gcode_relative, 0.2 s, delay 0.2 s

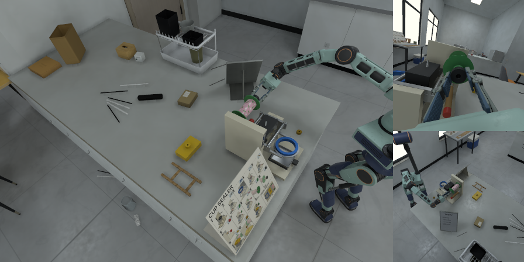R 486 508 271, -47 88 -4, 76 42 50, 41. Base. Camera -332 1090 1243, 61 -15 -78, -38 -92 -11

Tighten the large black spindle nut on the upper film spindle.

G91 G1 X0.0 Y0.3 Z0.1 A-12.0 B21.1 C-2.8 S25.7
